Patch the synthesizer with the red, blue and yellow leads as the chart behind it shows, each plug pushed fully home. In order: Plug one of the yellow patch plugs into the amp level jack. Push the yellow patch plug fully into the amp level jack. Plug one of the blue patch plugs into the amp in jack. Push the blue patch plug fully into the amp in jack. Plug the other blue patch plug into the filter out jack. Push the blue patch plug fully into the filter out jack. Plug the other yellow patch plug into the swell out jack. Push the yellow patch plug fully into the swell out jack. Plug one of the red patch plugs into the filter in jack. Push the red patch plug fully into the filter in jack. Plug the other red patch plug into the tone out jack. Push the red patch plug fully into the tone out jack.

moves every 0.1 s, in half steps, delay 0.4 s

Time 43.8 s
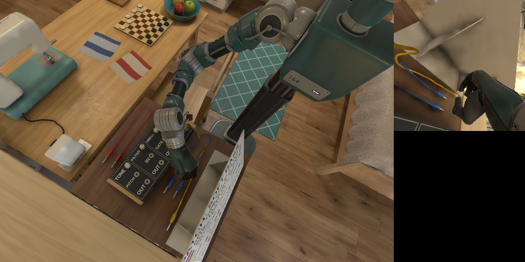C567 R509672271477588459579492439006t517532606i518562608m506543574r490540567l479539560e518646381

R506548475494492512500
R503534482496494508500
R502522490497496505500
hold
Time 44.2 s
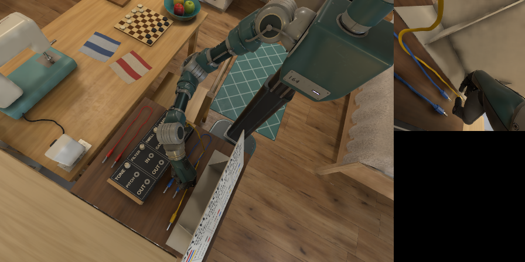C567 R510685265473584453584497446006t517532606i518562608m506543574r490540567l479539560e522650376

R503504500
hold
hold
R503498500
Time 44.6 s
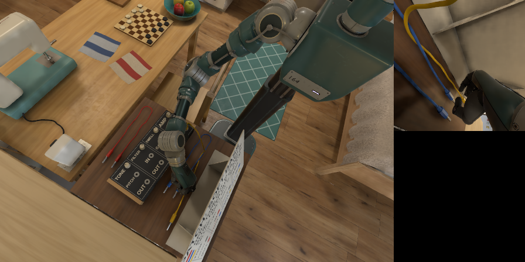C567 R510691262471582450586499449006t517532606i518562608m506543574r490540567l479539560e524651374

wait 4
R503502500
R501508502501500502500
R501516502
R502520499
R506520498
R507518497
